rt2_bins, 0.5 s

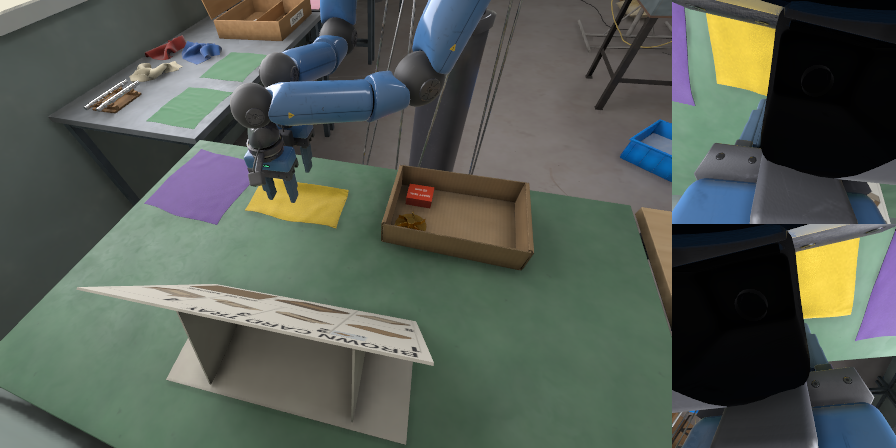R 417 -25 81, 3 2 -100, 58 -81 0, 44. L 503 36 81, -3 -2 -100, -58 81 0, 44. Base. Camera 699 543 578, -35 -54 -76, -77 63 -9

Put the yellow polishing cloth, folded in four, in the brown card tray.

0 128 130 80 127 130 128 135 123 126 79 129 126 128 134 128 128 128
